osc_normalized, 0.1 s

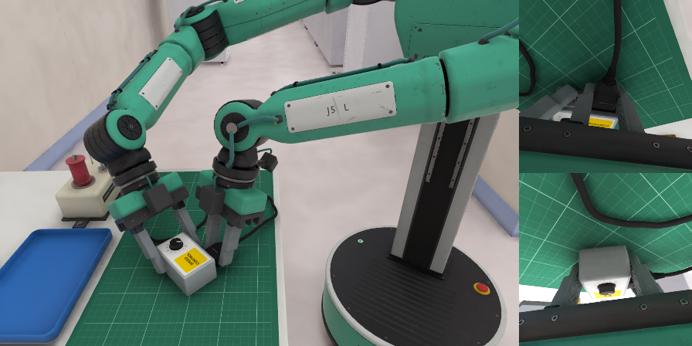R 698 -291 22, 8 56 -83, -99 12 -1, 58. L 661 -236 26, 34 -6 -94, 21 98 1, 29. Camera 941 55 418, -69 -50 -53, -57 82 -3

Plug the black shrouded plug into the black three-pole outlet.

[0.021, -0.012, 0.001, -0.007, -0.012, -0.040, 0.16, -0.019, 0.003, 0.001, 0.007, 0.013, 0.015, 0.64]
